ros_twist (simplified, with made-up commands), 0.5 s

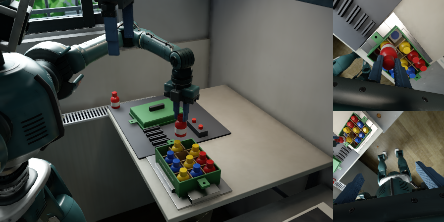R 351 -25 1410, 0 0 -100, 0 -100 0, 110. L 452 277 1055, 0 1 -100, 90 -43 0, 23. Base. Camera 529 -637 1597, -12 86 -49, 99 13 -1

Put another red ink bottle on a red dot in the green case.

right_twist: {linear: {x: 0.000, y: 0.000, z: 0.000}, angular: {x: 0.00, y: 0.00, z: 0.00}}
right_gripper: {position: 0.110}
left_twist: {linear: {x: 0.024, y: -0.090, z: -0.077}, angular: {x: 0.00, y: 0.00, z: 0.00}}
left_gripper: {position: 0.017}
cmd_vel: {linear: {x: 0.000, y: 0.000}, angular: {z: 0.000}}
